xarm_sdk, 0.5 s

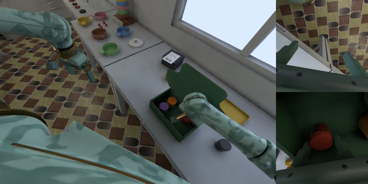R 441 -101 48, 29 -17 -94, 50 87 0, 57. L 328 419 218, 0 0 -100, 0 100 0, 110. Base. Camera 118 32 602, 52 25 -82, 44 -90 0
right.set_servo_cartesian([440.7, -100.5, 47.9, 180.0, 19.7, 150.0])
right.set_gripper_position(437)
left.set_servo_cartesian([327.9, 418.5, 218.3, -180.0, -0.1, 180.0])
left.set_gripper_position(850)
base.move(0.0, 0.0, 0.0)

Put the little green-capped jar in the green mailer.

right.set_servo_cartesian([402.4, -156.1, 112.4, 180.1, 19.6, 152.1])
right.set_gripper_position(460)
left.set_servo_cartesian([327.9, 418.7, 218.5, -180.0, 0.0, 180.0])
